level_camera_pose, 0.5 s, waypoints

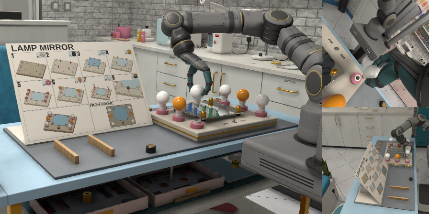R 121 238 1184, 0 100 1, 71 0 -70, 37, tips 13 14 104, 20 63 105, 5 64 105. Base. Camera 1234, 1 24 97, 100 -4 0
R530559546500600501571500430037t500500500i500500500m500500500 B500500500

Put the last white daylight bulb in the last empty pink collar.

R531567545500600500581500441023t501517497i499492499m500492498
